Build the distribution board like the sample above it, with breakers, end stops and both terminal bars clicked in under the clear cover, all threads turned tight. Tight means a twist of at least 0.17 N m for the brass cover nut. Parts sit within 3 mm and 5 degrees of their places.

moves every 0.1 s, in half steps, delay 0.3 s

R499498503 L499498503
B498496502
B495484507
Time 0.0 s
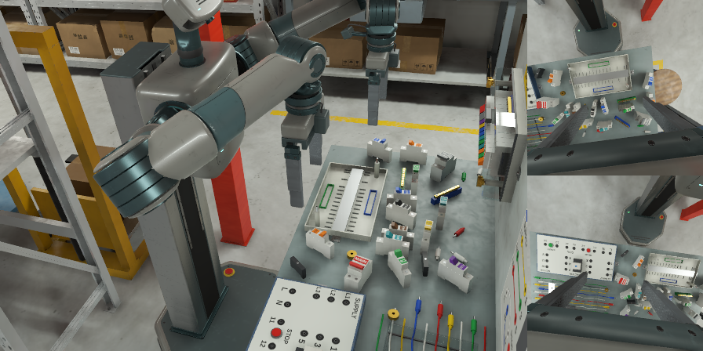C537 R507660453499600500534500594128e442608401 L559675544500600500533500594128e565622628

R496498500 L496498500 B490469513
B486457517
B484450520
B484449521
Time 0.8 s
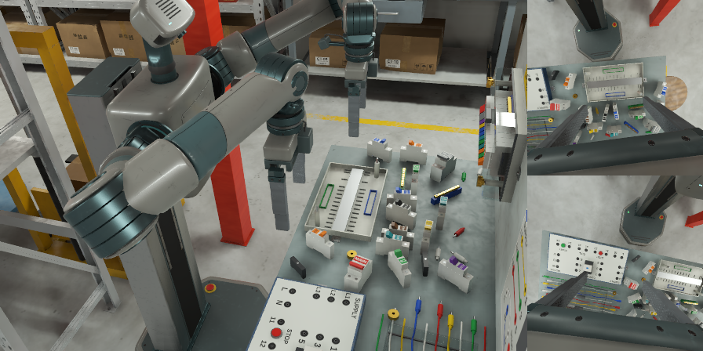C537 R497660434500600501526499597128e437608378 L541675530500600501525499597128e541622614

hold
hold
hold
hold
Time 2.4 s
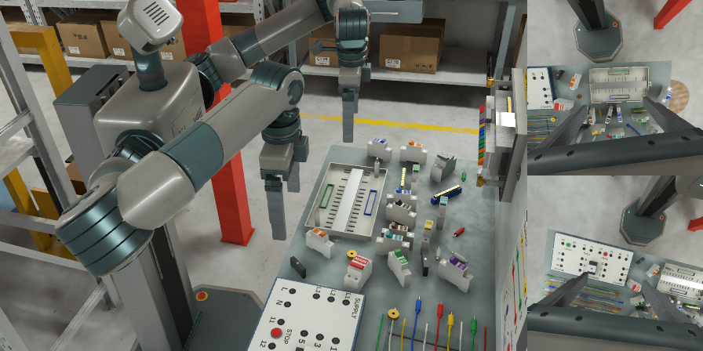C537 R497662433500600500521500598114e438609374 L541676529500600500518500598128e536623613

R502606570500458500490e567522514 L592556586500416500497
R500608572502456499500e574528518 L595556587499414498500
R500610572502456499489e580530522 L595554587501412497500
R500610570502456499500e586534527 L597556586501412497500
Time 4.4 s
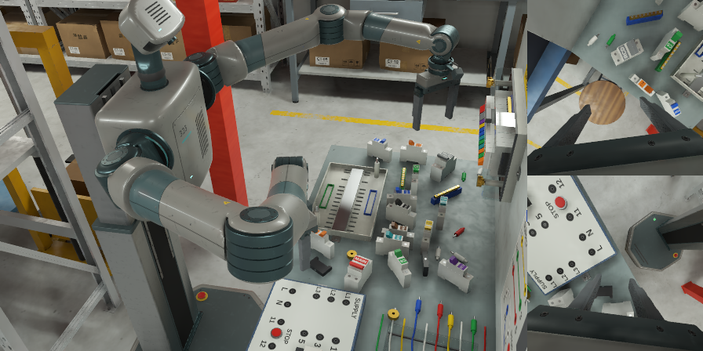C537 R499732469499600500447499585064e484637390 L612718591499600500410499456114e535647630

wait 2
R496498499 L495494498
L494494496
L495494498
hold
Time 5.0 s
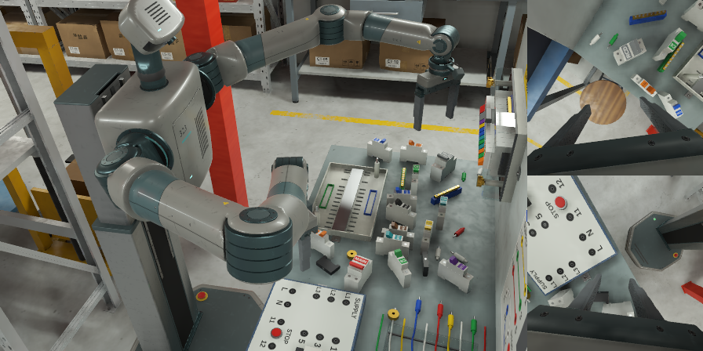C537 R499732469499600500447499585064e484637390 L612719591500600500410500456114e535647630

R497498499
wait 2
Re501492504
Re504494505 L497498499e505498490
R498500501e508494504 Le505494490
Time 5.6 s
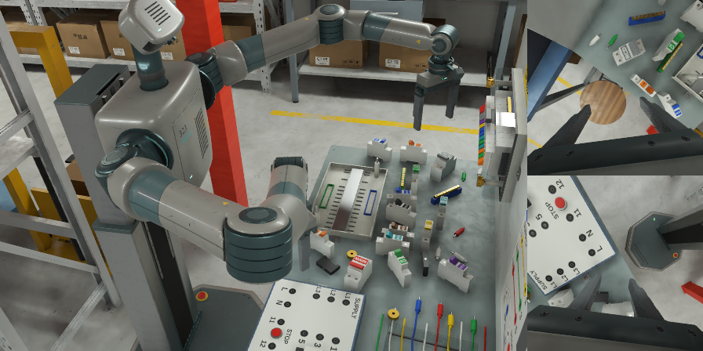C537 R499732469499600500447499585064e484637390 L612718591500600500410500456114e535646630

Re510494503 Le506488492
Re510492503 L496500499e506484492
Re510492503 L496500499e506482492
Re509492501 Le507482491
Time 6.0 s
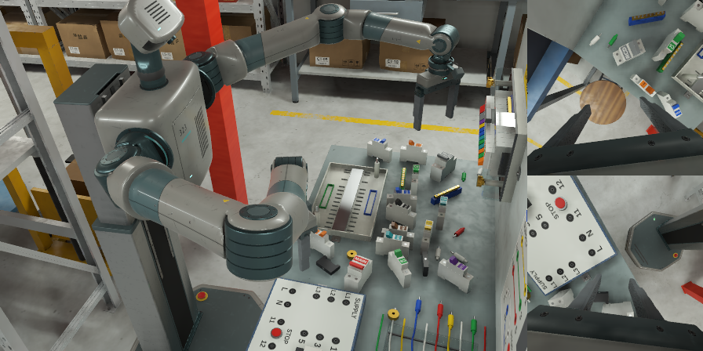C537 R499732469499600500447499585064e485635391 L612718591500600500410500456114e535645630

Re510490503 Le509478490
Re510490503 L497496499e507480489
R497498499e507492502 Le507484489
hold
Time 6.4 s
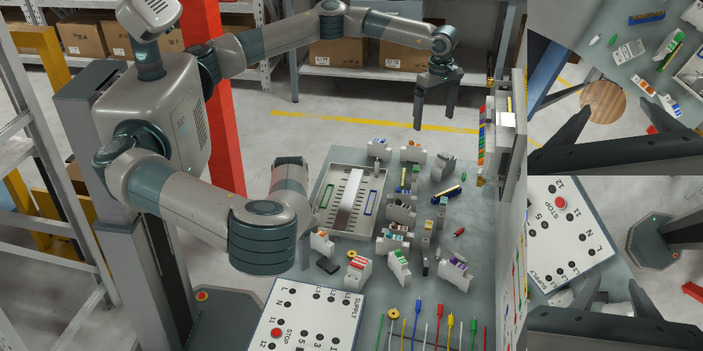C537 R499732469499600500447499585064e487634391 L611718591500600500410500456114e536641630

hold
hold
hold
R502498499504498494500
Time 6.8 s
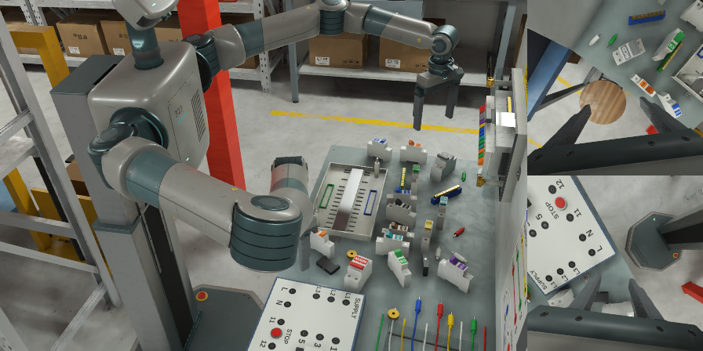C537 R499732469499600500447499585064e488632391 L612718591500600500410500456114e536639629

R506498500507496489500
R510500499513496483500
R516500496519494476500
R520502495524494472500
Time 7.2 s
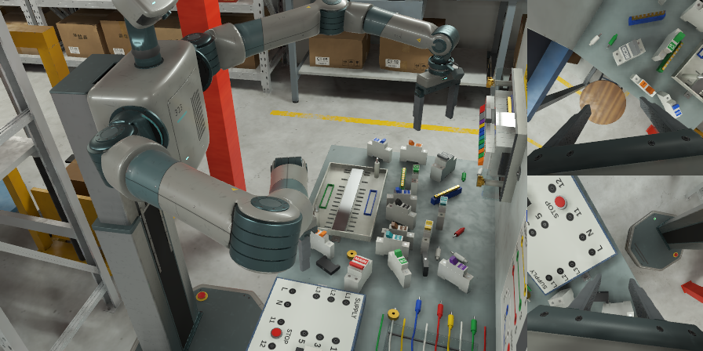C537 R499732469502600502446499584064e486633390 L612718591500600500410500456114e536639630

R521502494525494470500
R522502496525494468500
R522500496525494468500
R523498498525494468500
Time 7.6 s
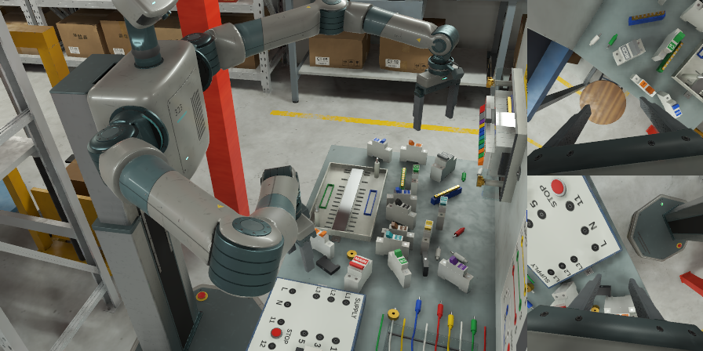C537 R503733469516598514443497582064e476638381 L611718591500600500410500456114e536639630

R524498496523494469500
R522498496522494467500e418542459
R522498496522494467500e416542462
R521496494522494467500e416540466
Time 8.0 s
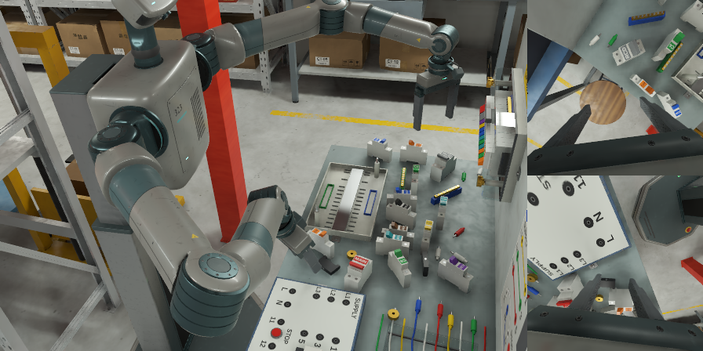C537 R507733468532590528440497580064e462646372 L611718591500600500410500456114e536639629

R520496495523494469500
R516496496518496472500
R511496496514498480500
R506498498508498487500
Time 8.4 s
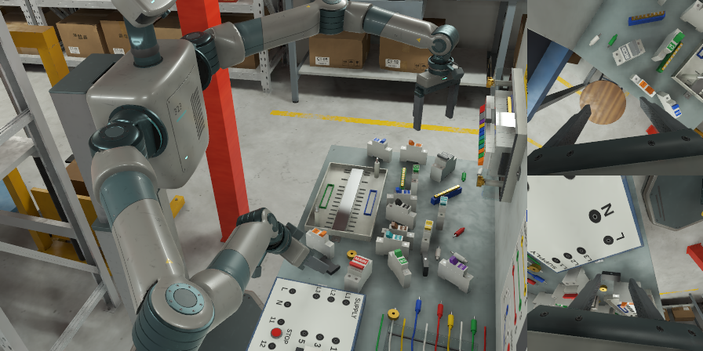C537 R511733467547578541436498577064e448652366 L611718591500600500410500456114e536638629

hold
R500498500501500497500
hold
R498498501
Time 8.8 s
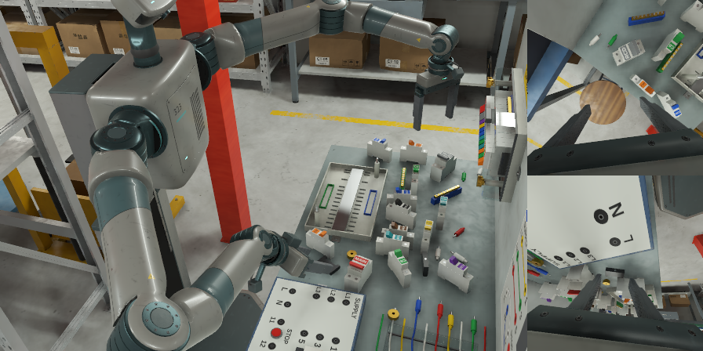C537 R513733467553571546435500576064e442656364 L611718591500600500410500456114e536638629

hold
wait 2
R507510508e506524504
R515522514500498500500e514536510
R519532519e524540515
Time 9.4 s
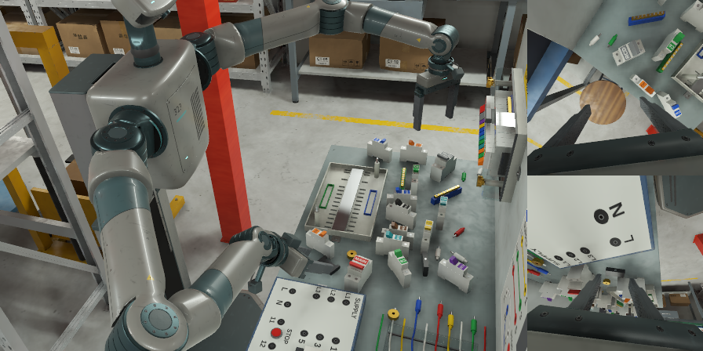C537 R513733467553571546435499576064e441656364 L611718591500600500410500456114e536638629

R522532520e529536517
R519528519e528534518
R516522515e519530512
R508514510
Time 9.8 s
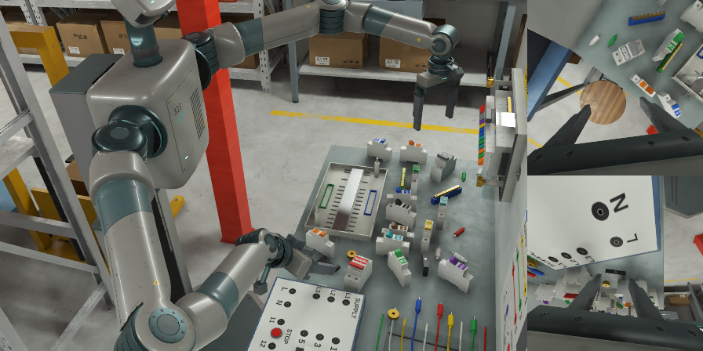C537 R516737469553571547434499576064e444662366 L611718591500600500410500456114e536638629

hold
R501500502
R500498500500500500474
hold
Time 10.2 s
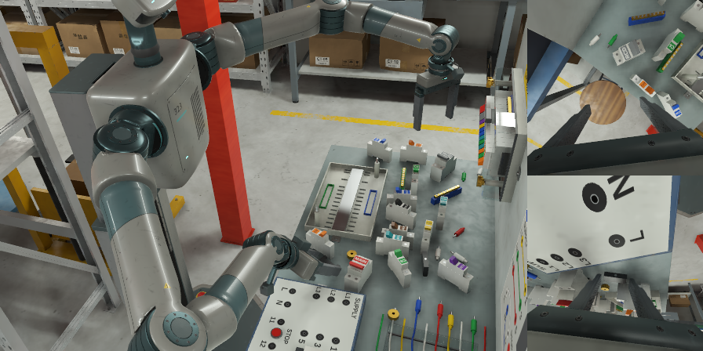C537 R518741471553571546435499576064e447666368 L611718591500600500410500456114e536638629

hold
hold
R496498501
R494492500
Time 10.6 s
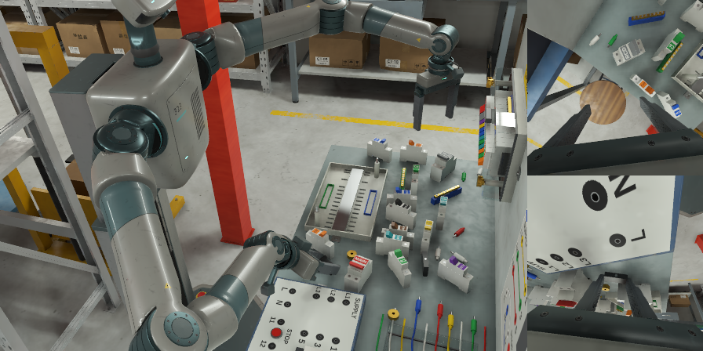C537 R518741471553571546435499576051e447666368 L611718591500600500410500456114e536638629

R490484497
R485478495494498506500
R483474493488496513500
R479476495475492526500
R477478495467488537500 L498498501
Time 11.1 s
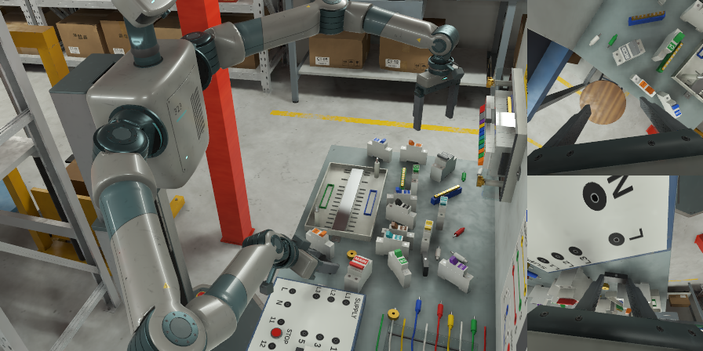C537 R517739471552572546434499575051e446665367 L611718591500600500410500456114e536638629

R476482494457486545500
R476484494452484549500
R476488494447484549500
R476490494445484549500
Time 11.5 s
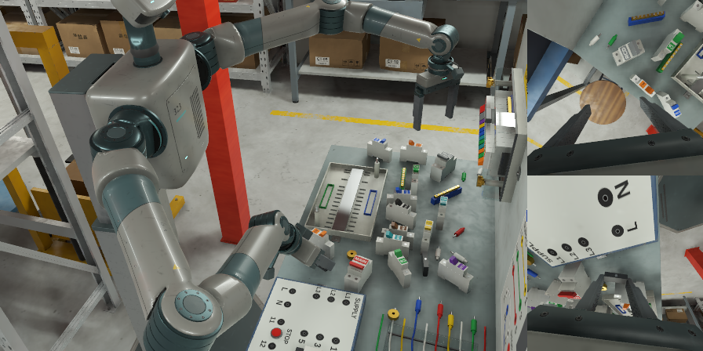C537 R514735470536586536430499572051e460652371 L611718591500600500410500456114e536638629

R476492494445484547500e639422620
R479492495445484547500e629436630
R482494496444484546500e623452643
R482496496443484544500
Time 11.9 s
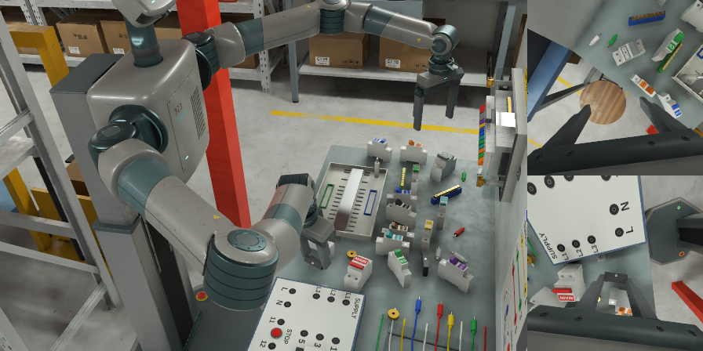C537 R511734469507599509424500565051e483637386 L612718591500600500410500456114e536638629

R484498497442484540500
R483502495444484539500
R486506497443484537500
R486510497446486534500
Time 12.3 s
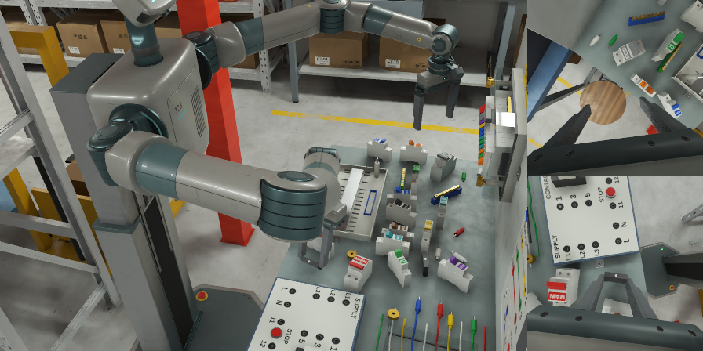C537 R508733468482596476419499558051e502631410 L612718591500600500410500456114e536638629

R489514498454486527500
R491518499464490519500
R495520498479494512500
R497518499
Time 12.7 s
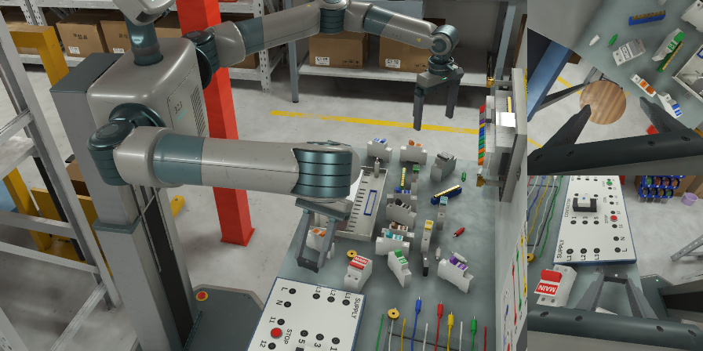C537 R506735468467578447414499551051e513636434 L612718591500600500410500456114e536638630

R497512497
R497506499e501502510 Le505502490
hold
hold
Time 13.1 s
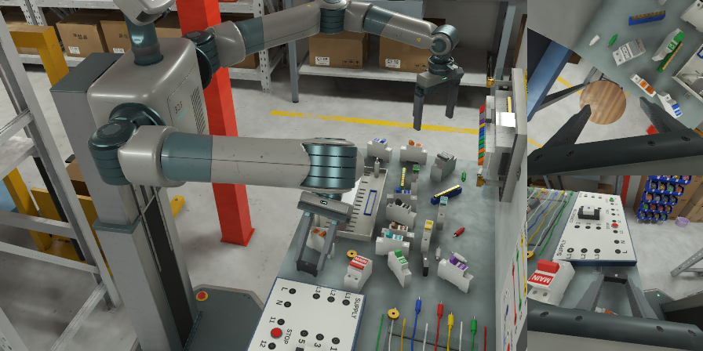C537 R506738468465571439413499549051e516641441 L612718591500600500410500456114e536638629

hold
hold
R497500497500500500514
hold
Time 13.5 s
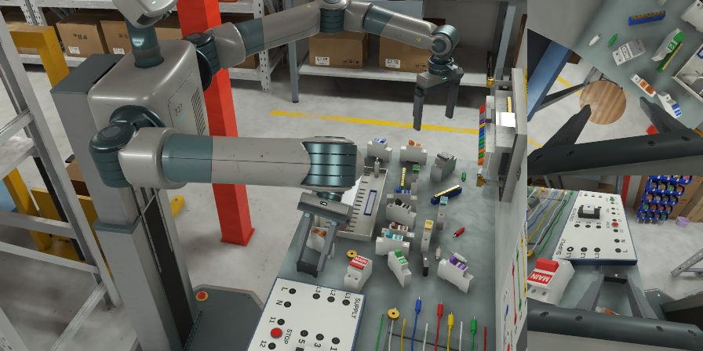C537 R506738468465571439413499549051e516640442 L611718591500600500410500456114e536637629

hold
R497498499
R497488499
R497470499
R497454499503500497500
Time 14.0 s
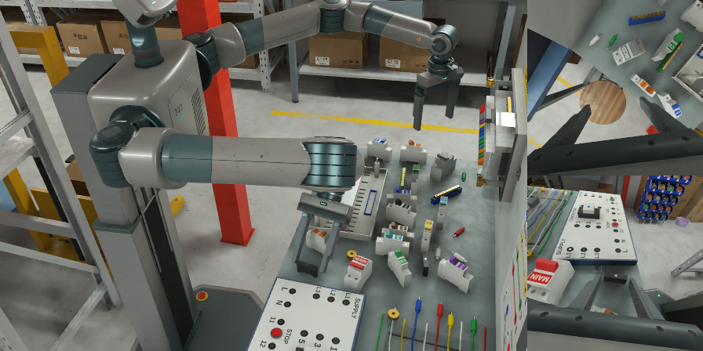C537 R506739468465571439413499549065e516640442 L612718591500600500410500456114e536637629

R497448497512500492500
R495456498521500488500
R494476496527500486500
R494492496530500483500
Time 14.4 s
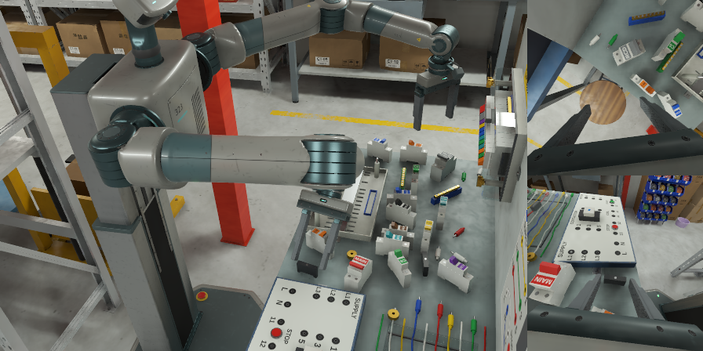C537 R506734468466572439413499549065e515635439 L612718591500600500410500456114e536637629

R496502495532500482500
R497504497534500482500
R495504498534500482500e460490417
R495502498534500482500
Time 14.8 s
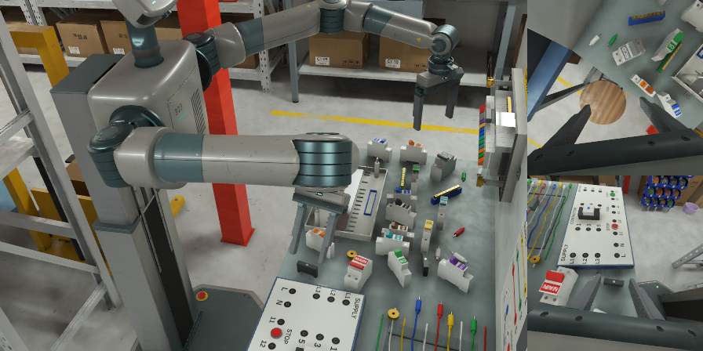C537 R505730467472583451413500549065e510630427 L611718591500600500410500456114e536637629

R495500498534502482500
R495500498534502482500
R495500498534500482500
R495502498532500482500
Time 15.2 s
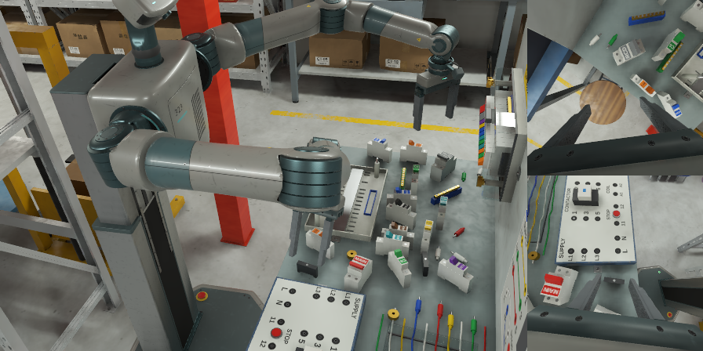C537 R505731467482593468412500548065e503628412 L612718591500600500410500456114e536638629

R495500498532500482500
R495502498528500484500
R495504498523500487500
R497504499514500493500
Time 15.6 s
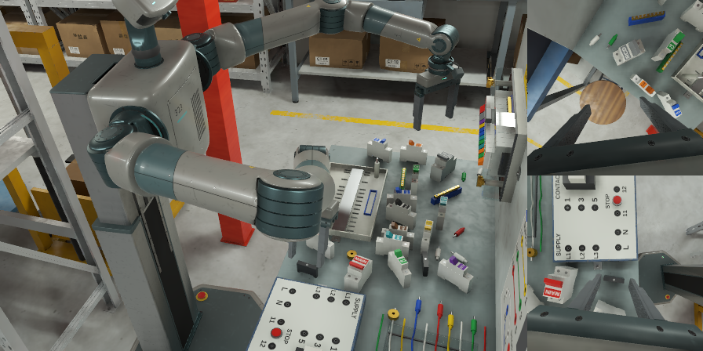C537 R505731467492599487413500549065e493630398 L611718591500600500410500456114e536638629

hold
hold
R498498501502500499500
hold
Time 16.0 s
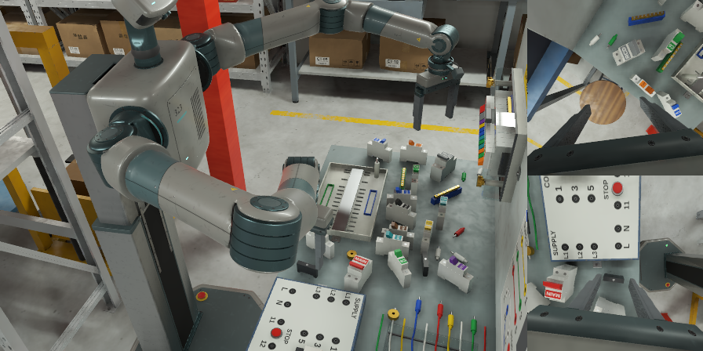C537 R504732466499600499413499549065e486633390 L611718591500600500410500456114e536638629

hold
hold
R502512499e506504504
R504526501
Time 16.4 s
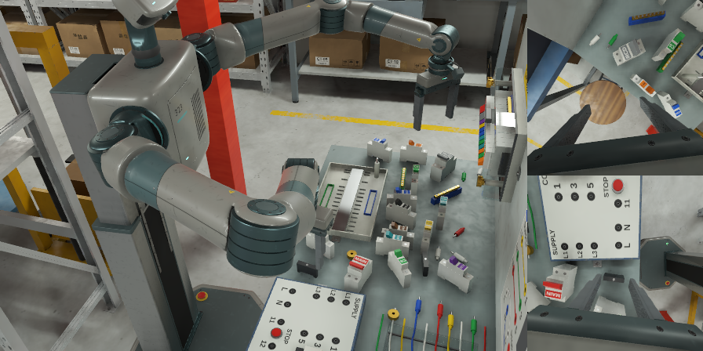C537 R504732467499600500413499549065e486633389 L612718591500600500410500456114e536638629

R504534501
R500536500
R497524499
hold
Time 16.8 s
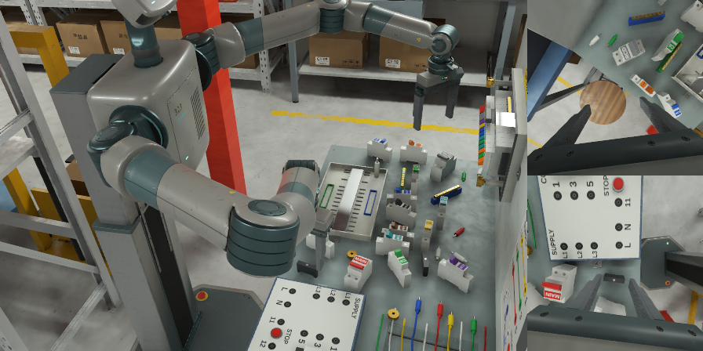C537 R505734467499600500413499549065e487635390 L611718591500600500410500456114e536637629

R498502501
R498500501
R498500501500500500474
hold
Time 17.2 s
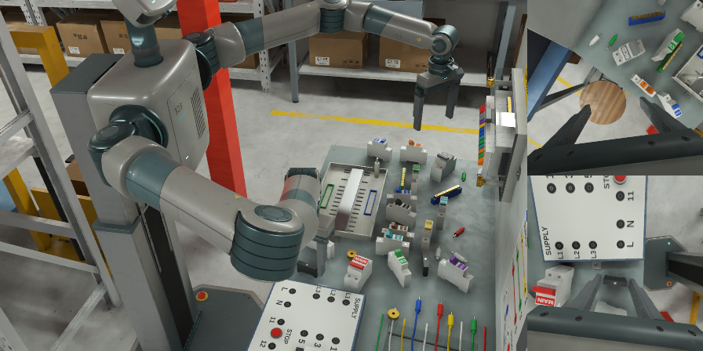C537 R505738467499600500413499549065e487637391 L612718591500600500410500456114e536637629

hold
hold
hold
hold
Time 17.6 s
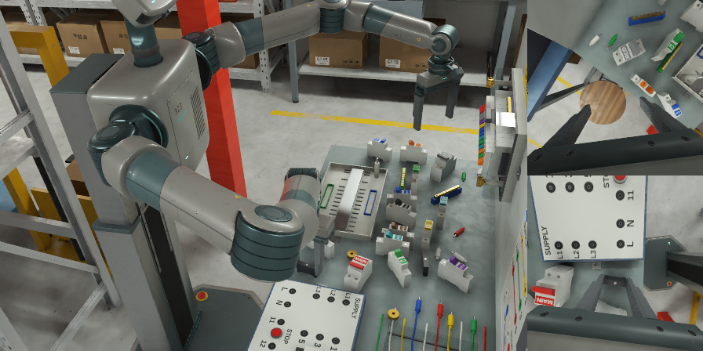C537 R505738467499600500413499549051e488637391 L611718591500600500410500456114e536637629

R497478499
R498454501
R502420506499506498500
R508398516500516500500e500428513
R517394543500538500500 Le506512492
R530406572498562501500
R542436600498584501500
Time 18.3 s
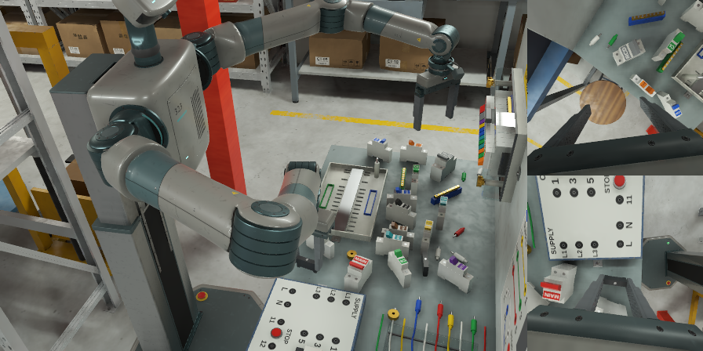C537 R506730467500600500413500550051e487630391 L612718591500600500410500456114e536637629

R550464616501600502500e576476607
R553484623501606502500
R553494625502610499500
R554498627501610497500
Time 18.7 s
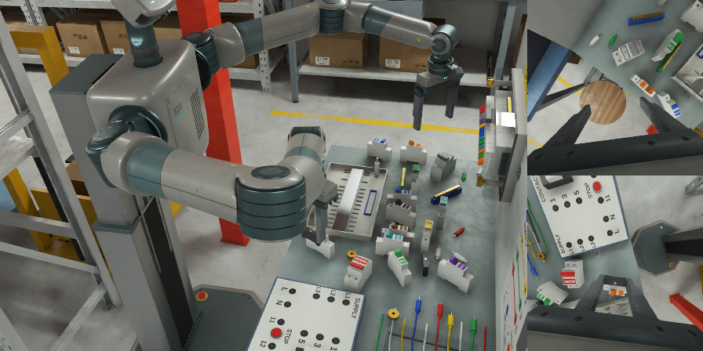C537 R511716480499600499438500578051e496621404 L611718591500600500410500456114e536638629

R554498627501612497500e559504623
R554498627500612500500e551502626
R554498627500612500500e544502629
R554500627499610498500e536502631
